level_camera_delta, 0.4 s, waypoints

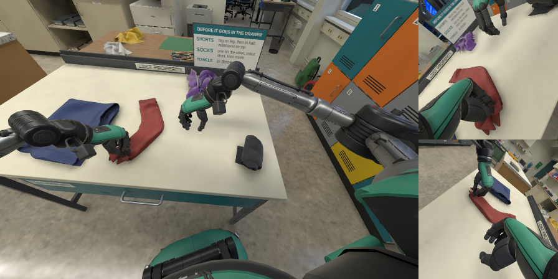R -34 366 340, 1 100 -1, -98 1 19, 28, tips 15 25 124, 21 68 126, 4 68 126, -13 69 122, -27 70 109. L -267 422 260, -2 100 -5, -50 -5 -87, 0, tips 14 -40 125, 21 -52 126, 3 -51 125, -13 -47 121, -27 -49 110. Base. Head -17 41. Camera 1226, 5 79 62, 100 -6 0

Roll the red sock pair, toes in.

R500500500500500500499t500501501i500500500r500500500l500500500 L503479504483499510500t506461478i497523488m502510494r500499500l500500500 B500500500
